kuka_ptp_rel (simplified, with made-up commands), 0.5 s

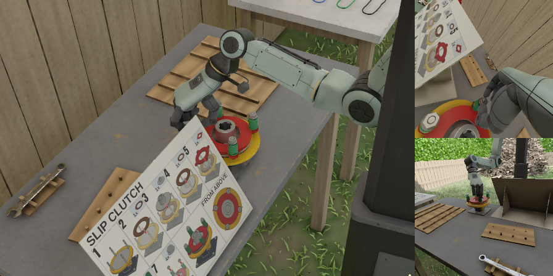R joints -76 16 84 27 -75 -49, 117 572 143, 0 0 -100, -55 84 0, 9, tips 22 36 129, 23 77 131, 8 52 89, -13 48 80. Torso joints 833. Base. Camera -866 82 1149, 66 31 -69, 37 -93 -6

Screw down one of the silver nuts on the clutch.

PTP_REL {A1 1.37, A2 13.82, A3 -21.93, A4 8.86, A5 -16.86, A6 -39.30}
GRIP(6.0)
SET_thumb({thumb_x 0.2, thumb_y 0.0, thumb_z -1.4})
SET_index({index_x 1.1, index_y -4.6, index_z -1.5})
